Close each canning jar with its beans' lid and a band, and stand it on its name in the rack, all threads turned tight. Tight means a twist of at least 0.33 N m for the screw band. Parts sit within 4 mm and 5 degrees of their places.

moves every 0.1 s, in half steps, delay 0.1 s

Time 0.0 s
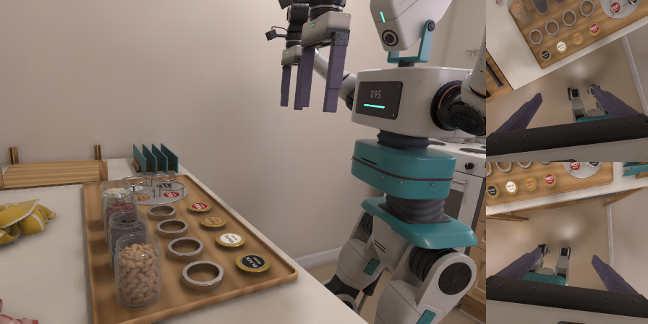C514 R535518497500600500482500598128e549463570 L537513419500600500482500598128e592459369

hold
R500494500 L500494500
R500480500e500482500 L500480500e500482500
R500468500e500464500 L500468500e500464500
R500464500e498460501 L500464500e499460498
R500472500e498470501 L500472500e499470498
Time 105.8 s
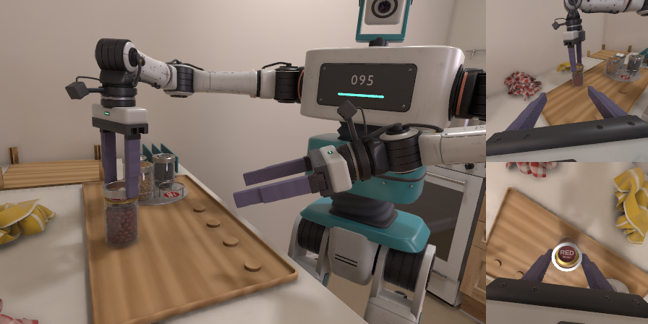C514 R437561406500600500422500562071e452503479 L500548383407534513514500599104e621504332

R500524500e500502504
R500518500
R500510500500504500500
R499510498500524500500
R499510498500550500500
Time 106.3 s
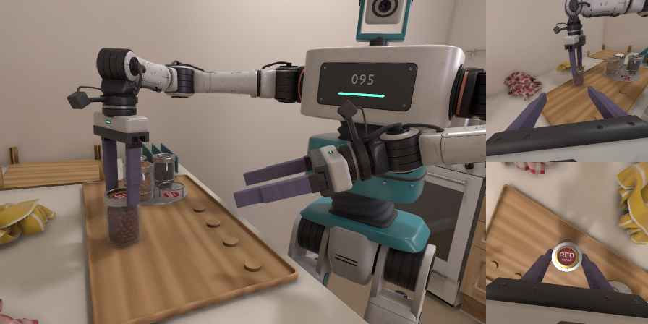C514 R438565406500600500422500563071e452503480 L500547383407534513514500599104e621504332

R499510498500576500500
R497512499500596500500
R497512502500606500500
R497512502502608499500
R497512502502608499500
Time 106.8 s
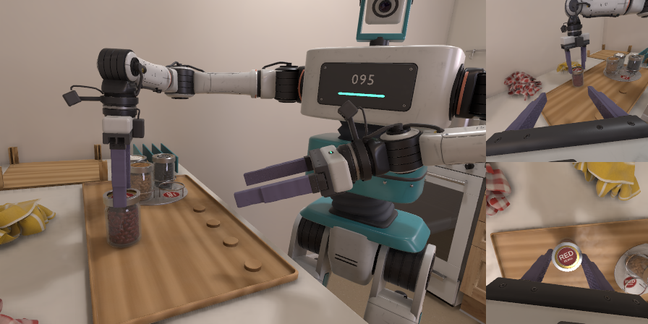C514 R438565405499600499484501599071e452504480 L500547383407534513513500599104e621504332

R497512502500608500500e499498498
R498512504499608498500
R499512505499608498500
R500512504501608497500
R499512503501608497500
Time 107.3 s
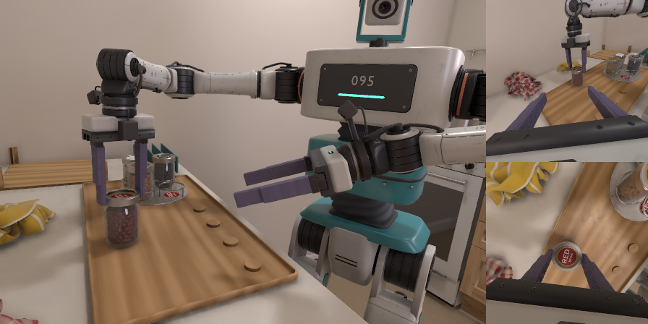C514 R438565405499600499575501566071e452504480 L500547383407534513514500599104e621504332

R499512503501608497500
R499512503500608500500
R499512503500608500500
R499512503500608500500
R499512503499608498500
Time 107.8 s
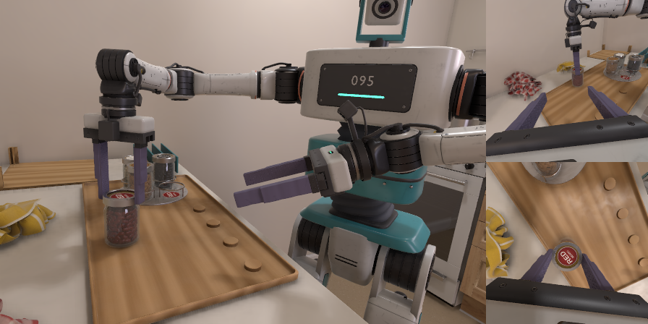C514 R438565405500600500596501471071e452505479 L500547383407534513514500599104e621504332

R499512503500606500500e500502504
R499512503500608500500e499496503
R501512502500608500500e500504504
R499512503500608500500e500508504
R499512503500608500500
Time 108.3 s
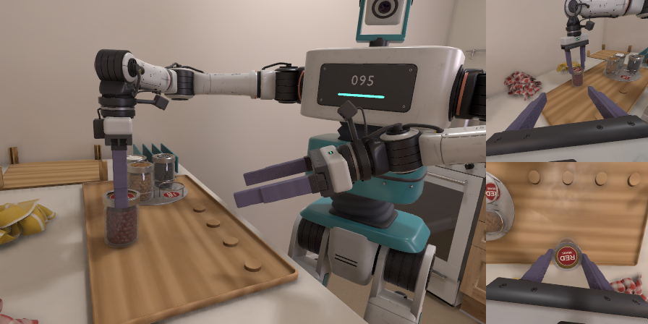C514 R438566405500600500526500404071e452505479 L500548383407534513514500599104e621504332

R499512503501608502500
R501512502501606502500
R501512502501606502500
R499512503502606499500
R499512503502592499500
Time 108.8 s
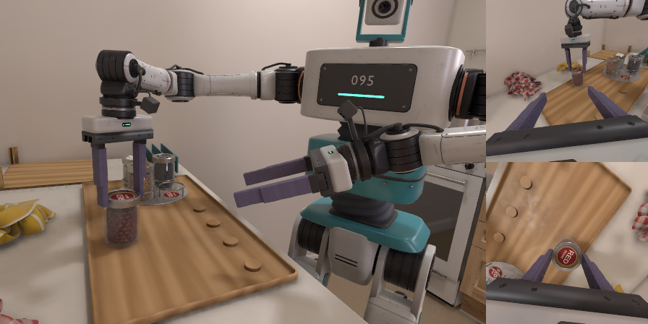C514 R438566406500600499433499426071e452506480 L500547383407534513514500599104e621504332

R500512500503570501500
R501510502503540501500
hold
hold
R500504500 L498502504
